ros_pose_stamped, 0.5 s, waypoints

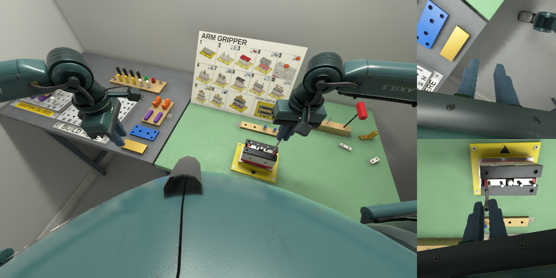R 367 -261 164, 1 0 -100, 22 97 0, 9. L 399 211 182, 0 0 -100, -100 -1 0, 24. Base. Head -6 55. Camera 101 -8 563, 57 -6 -82, -11 -99 0
right_pose: {position: {x: 0.3669, y: -0.2611, z: 0.1641}, orientation: {x: 0.112, y: 0.994, z: -0.002, w: 0.003}}
right_gripper: {position: 0.0087}
left_pose: {position: {x: 0.3988, y: 0.2106, z: 0.1817}, orientation: {x: -0.709, y: 0.705, z: 0.001, w: 0.001}}
left_gripper: {position: 0.0241}
base: {forward: 0.0000, left: 0.0000, turn_left: 0.000}
head: {pan: -0.108, tilt: 0.958}

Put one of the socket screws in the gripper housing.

right_pose: {position: {x: 0.3667, y: -0.2617, z: 0.1516}, orientation: {x: 0.112, y: 0.994, z: -0.001, w: 0.003}}
right_gripper: {position: 0.0003}
left_pose: {position: {x: 0.3987, y: 0.2106, z: 0.1816}, orientation: {x: -0.709, y: 0.705, z: 0.001, w: 0.001}}
base: {forward: 0.0001, left: -0.0001, turn_left: 0.000}
head: {pan: -0.108, tilt: 0.957}
